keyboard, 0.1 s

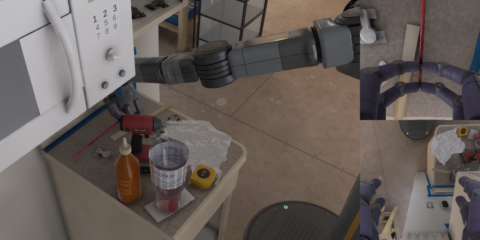R 115 490 1348, 0 100 0, -59 0 -80, 151, tips 22 -87 176, 22 87 176, -22 87 176, -22 -87 176. L -187 1073 1165, -1 100 0, -80 0 59, 0, tips 22 10 155, 22 -9 155, -22 -10 155, -22 10 156. Camera 1105, 1 68 73, 100 -2 0

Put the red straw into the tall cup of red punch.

L> d5 r1 w1 i1 x1
